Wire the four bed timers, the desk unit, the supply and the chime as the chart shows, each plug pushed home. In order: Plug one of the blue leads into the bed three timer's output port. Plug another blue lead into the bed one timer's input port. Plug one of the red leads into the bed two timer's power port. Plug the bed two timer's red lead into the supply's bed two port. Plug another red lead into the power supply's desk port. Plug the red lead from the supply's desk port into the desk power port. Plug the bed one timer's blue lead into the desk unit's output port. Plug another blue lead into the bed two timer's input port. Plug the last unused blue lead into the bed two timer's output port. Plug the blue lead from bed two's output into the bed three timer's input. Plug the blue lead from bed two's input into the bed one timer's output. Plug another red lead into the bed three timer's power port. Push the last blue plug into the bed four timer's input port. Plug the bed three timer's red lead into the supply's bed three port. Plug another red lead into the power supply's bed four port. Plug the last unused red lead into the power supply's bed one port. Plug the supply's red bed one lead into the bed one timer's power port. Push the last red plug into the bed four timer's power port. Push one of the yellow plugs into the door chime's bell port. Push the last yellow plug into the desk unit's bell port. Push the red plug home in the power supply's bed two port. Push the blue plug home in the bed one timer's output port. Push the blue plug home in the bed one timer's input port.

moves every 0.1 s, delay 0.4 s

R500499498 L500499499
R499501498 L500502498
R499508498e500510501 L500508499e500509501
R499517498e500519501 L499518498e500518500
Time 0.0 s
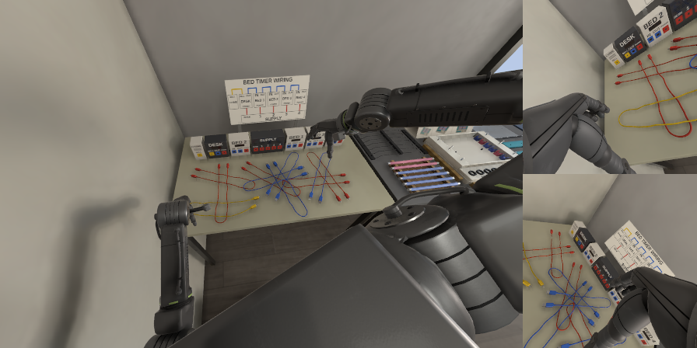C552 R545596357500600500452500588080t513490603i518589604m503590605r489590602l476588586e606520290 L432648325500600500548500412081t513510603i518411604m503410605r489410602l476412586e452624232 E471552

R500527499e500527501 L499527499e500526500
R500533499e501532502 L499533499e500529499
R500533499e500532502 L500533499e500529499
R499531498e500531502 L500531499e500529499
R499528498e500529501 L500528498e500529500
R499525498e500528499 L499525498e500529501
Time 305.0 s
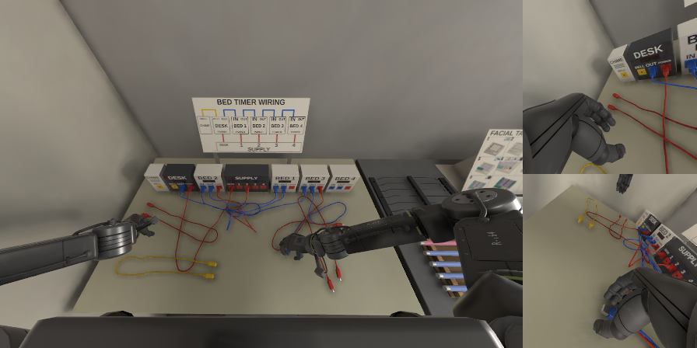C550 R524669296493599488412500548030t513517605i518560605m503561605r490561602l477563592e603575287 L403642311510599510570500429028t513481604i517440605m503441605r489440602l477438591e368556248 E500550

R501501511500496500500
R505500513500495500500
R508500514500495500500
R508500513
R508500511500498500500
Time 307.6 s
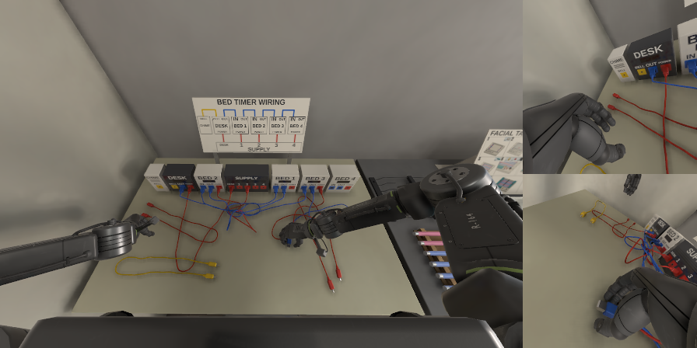C550 R526671308495599487406500533028t513519604i518560605m503560605r489561602l477562592e594569297 L403642311510599510570500429028t513481604i517440605m503441605r489440602l477438591e369556248 E500550

hold
R500500500500498500500t500502500i500498500m500498500r500498500l500497500
R500499500500496500500t500505500i500496500m500495500r500495500l500495500
R500499501500495500500i500496500l500495500
R500499501500494500500t500504500i500496500m500495500r500495500l500495500
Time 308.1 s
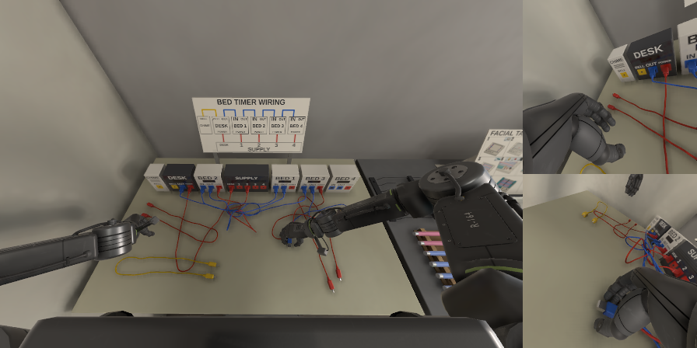C550 R526672308496599487405500532028t513519604i518560605m503560605r490561602l477562592e593569298 L403642311510599510570500429028t513481604i517440605m503441605r489440602l477438591e369556248 E500550

Rt500504500i500496500m500495500r500495500l500495500
Ri500496500m500495500r500495500l500495500
Rt500504500i500495500m500495500r500495500l500495500
Rt500499500i500495500m499500500r500495500l500495500
Ri500495500m500501500r500495500l500495500
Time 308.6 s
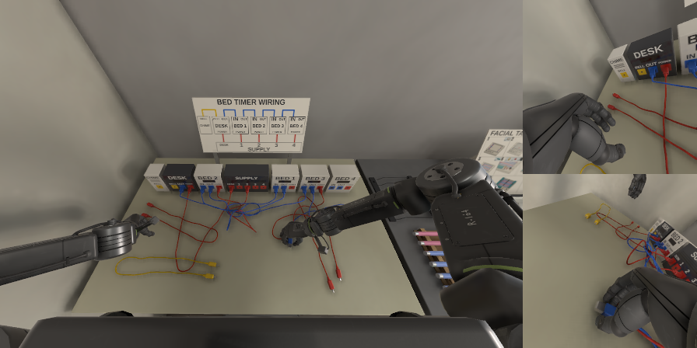C550 R526671308496599486404500527019t513523604i518556605m504555605r490556602l477557592e592568299 L403642311510599510570500429028t513481604i517440605m503441605r489440602l477438591e369556248 E500550

R501499499t500502500i500499500m500499500r500499500l500496500
R502496497t500511498i500497499m501496499r500498499
R503491495t501518495i499494497m500494498r500497499
R506487490500499500500t502522492i499490496m500493497r500497499l500498500
R509486486500498500500
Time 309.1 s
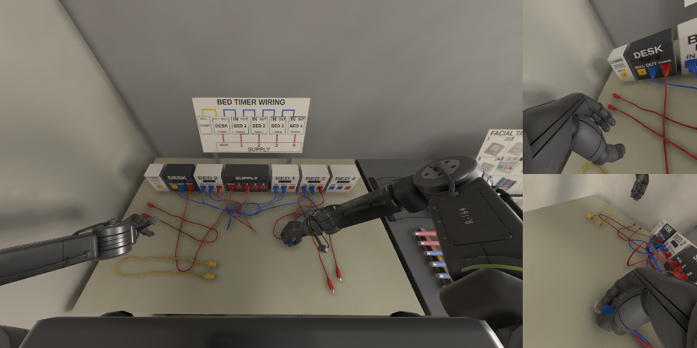C550 R526671309496599486403500525014t513523605i518550606m503552605r490550603l477549592e591567300 L403642311510599510570500429028t513481604i517440605m503441605r489440602l477438591e369556248 E500550

R513488482500497500500
R516492481500497500500
R513495485
Ri500489496
hold
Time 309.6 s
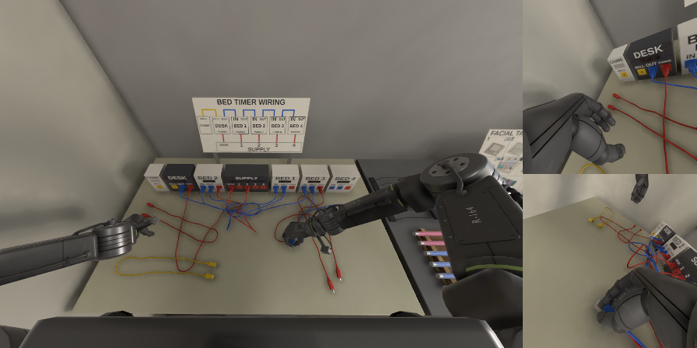C550 R527668306497599486403500524009t514528604i517550605m503550605r490548602l477546592e593565299 L403642311510599510570500429028t513481604i517440605m503441605r489440602l477438591e369556248 E500550

hold
hold
hold
hold
hold
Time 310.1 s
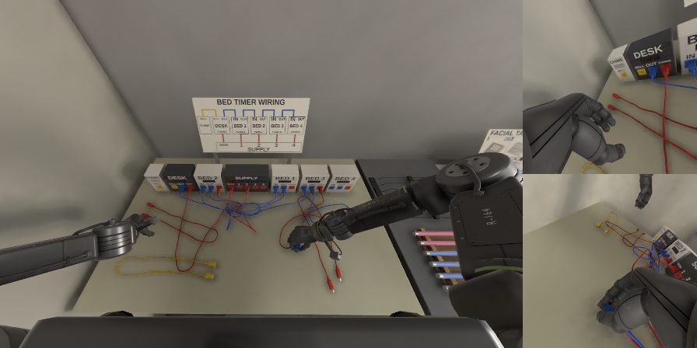C550 R531666302497599486402500522009t514528604i518550605m503550605r490548602l477545592e597562297 L403642311510599510570500429028t513481604i517440605m503441605r489440602l477438591e368556248 E500550

hold
R501496497501500500500
R501492492
R502488483500502500500e519500484
R503487475500504500500e531509470
R503489465499506500500e540523454
R504493458498507500500
R504500461499508500500
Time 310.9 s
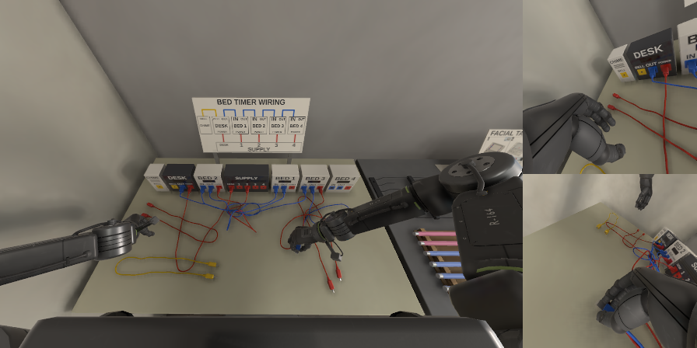C550 R531665300497599487402500522009t514528604i518550605m503550605r490548602l477545592e598562296 L403642311510599510570500429028t513481604i517440605m503441605r489440602l477438591e369556248 E500550

R503505469500509500500
R502506480
hold
hold
hold
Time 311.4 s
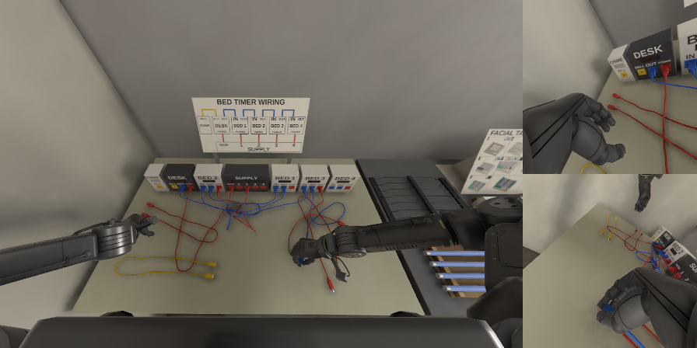C550 R531662288496599486405500530009t514528604i518550605m503550605r490548602l477545592e610569281 L403641311510599510570500429028t513481604i517440605m503441605r489440602l477438591e368556248 E500550

hold
hold
hold
R498499497500501500500
R495498496
R488497493500503500500
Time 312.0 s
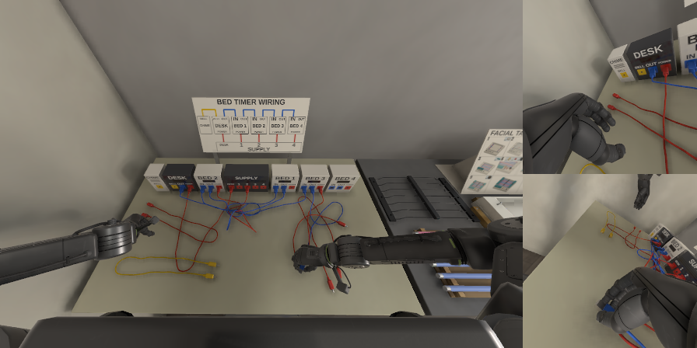C550 R532664285495599487406500535009t514528604i518550605m503550605r490548602l477545592e614574273 L403642311510599510570500429028t513481604i517440605m503441605r489440602l477438591e368556248 E500550

R482497490500504500500
R476500489500506501500
R473504490501507501500
R473509493501508501500
R475512496501508500500
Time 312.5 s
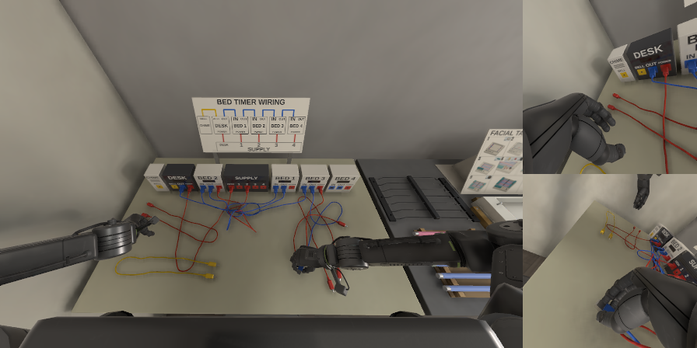C550 R530663284495599487407500536009t514528604i518550605m503550605r490548602l477545592e613576272 L403642311510599510570500429028t513481604i517440605m503441605r489440602l477438591e368556248 E500550

R481512498500507500500
R487509499500505500500
R493506500
hold
hold
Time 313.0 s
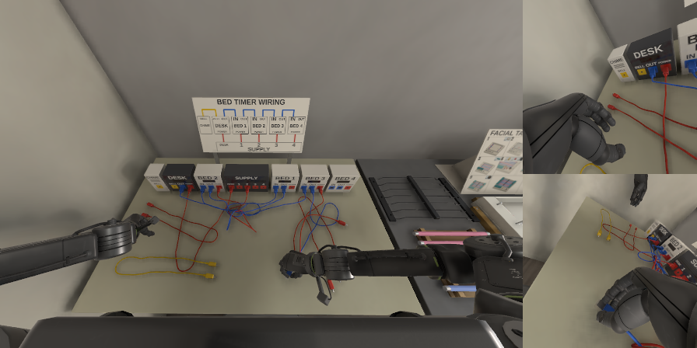C550 R520666281494599487411500545009t514528604i518550605m503550605r490548602l477545592e610586269 L403642311510599510570500429028t513481604i517440605m503441605r489440602l477438591e368556248 E500550

hold
hold
hold
hold
R501503499
